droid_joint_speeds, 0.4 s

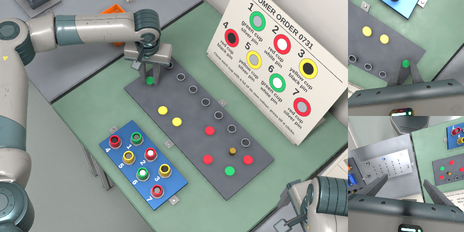R joints 102 6 -84 69 -81 101 -115, 662 38 216, 0 0 -100, 0 100 0, 128. L joints 84 84 -87 95 89 -87 74, 487 633 21, 0 -1 -100, -89 46 0, 26. Torso joints 622. Camera 323 -109 1267, 14 43 -89, 96 -30 1

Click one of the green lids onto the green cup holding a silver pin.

[0.00, 0.00, 0.00, 0.00, 0.00, 0.00, 0.00, 0.00, 0.10, 0.09, 0.15, 0.45, 0.06, -0.25, 0.37, 0.88, 0.000]
